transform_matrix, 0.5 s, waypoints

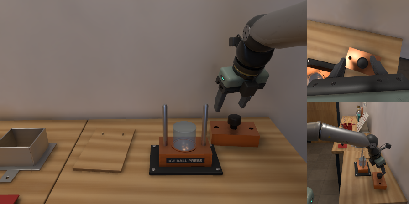R 631 122 105, 39 12 -91, 30 -95 0, 65. Base. Camera -30 305 409, 91 3 -40, 3 -100 -2
matrix: 0.870 0.297 0.395 0.631 0.271 -0.955 0.122 0.122 0.413 0.001 -0.911 0.105; gripper: 0.065
base: 0.000 0.000 0.000

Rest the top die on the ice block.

matrix: 0.875 0.276 0.397 0.630 0.252 -0.961 0.114 0.108 0.413 0.000 -0.911 0.057
base: 0.000 0.000 0.001
